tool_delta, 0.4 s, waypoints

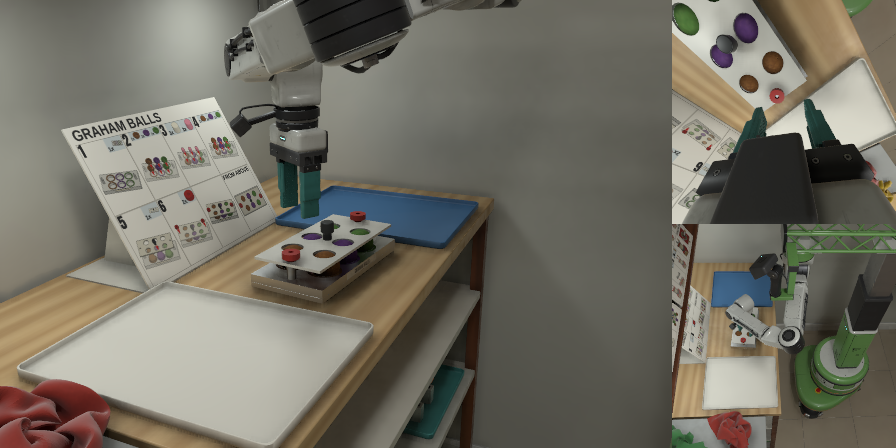R -60 292 959, 0 100 0, 54 0 -84, 55. Base. Camera 448, 0 32 95, 100 1 0

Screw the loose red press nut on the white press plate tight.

R520539467500500470539 B500500500
